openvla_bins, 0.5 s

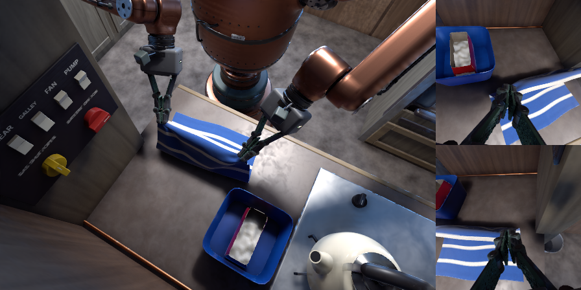R -153 -80 721, -8 88 46, -99 -13 6, 2. L 74 22 672, -52 64 56, -57 -75 34, 1. Camera 758, 0 -41 -91

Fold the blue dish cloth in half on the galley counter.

144 115 183 137 129 128 10 149 105 187 127 128 128 0
